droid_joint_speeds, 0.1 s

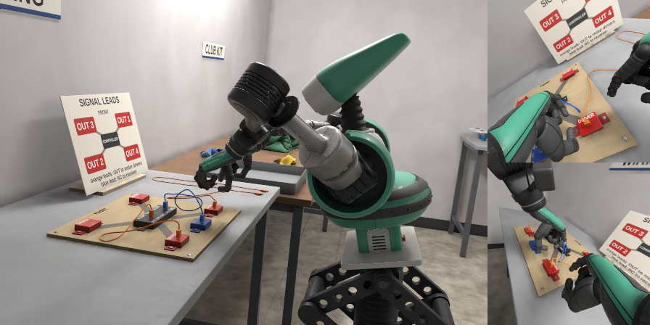R joints 135 78 -116 136 -78 35 -161, 421 -92 85, -6 40 -92, 75 62 22, 5, tips 21 49 105, 15 94 126, 6 43 75, -10 40 66, -22 39 59. L joints 149 37 -119 133 77 -66 105, 445 44 75, 2 -12 -99, -100 -9 0, 12, tips 17 -28 106, 17 -66 108, 6 -44 74, -10 -40 66, -21 -39 60. Torso joints 157. Base. Camera 46 1324 419, 24 -95 -19, -96 -26 8

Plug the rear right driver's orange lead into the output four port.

[0.44, -0.08, -0.33, -0.09, -0.59, 0.27, 0.95, 0.77, 0.000, 0.000, 0.000, 0.002, -0.049, -0.081, 0.000, 0.000, 0.000, 0.000, 0.000, 0.000, 0.000, 0.000, 0.000, -0.03, 0.10, 0.15, -0.30, 0.66, -0.11, -0.09, 0.87, 0.000, 0.000, 0.000, 0.000, 0.000, 0.000, 0.000, 0.000, 0.000, 0.000, 0.000, 0.000, 0.000, 0.000, 0.000, 0.011, 0.000, 0.000, 0.00]
